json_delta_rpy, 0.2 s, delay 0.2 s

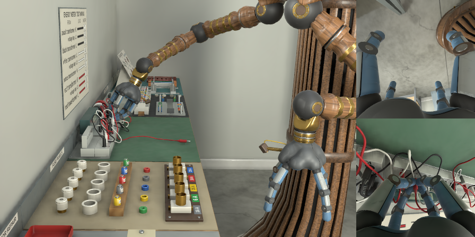R 787 -228 74, 48 25 -84, 25 88 40, 8, tips 0 -12 176, 11 0 175, 3 15 177, -16 -3 177. L 158 597 51, 0 0 -100, 45 -89 0, 195, tips 0 110 179, 110 0 179, 0 -110 179, -110 0 179. Base. Camera 550 1700 576, -3 -97 -25, -100 3 3

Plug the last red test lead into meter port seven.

{"right": {"position": {"x": 0.0, "y": 0.7, "z": -1.5}, "rotation": {"roll": 0.0, "pitch": 0.0, "yaw": -7.6}, "grip": 0.00}}
